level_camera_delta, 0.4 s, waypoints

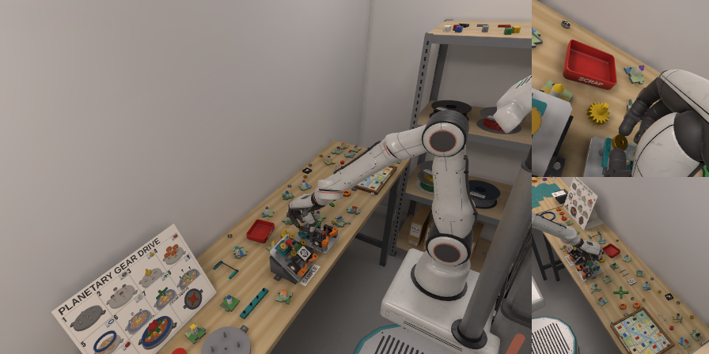R 75 944 1058, 1 100 0, -62 1 79, 9, tips 24 45 154, 25 88 156, 9 61 106, -14 57 94, -30 55 85. Base. Camera 1004, -4 54 84, 100 8 0

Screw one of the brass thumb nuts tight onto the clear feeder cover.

R500500502500500500496t500505500i500496500m500500500r500500500l500500500 B500500500
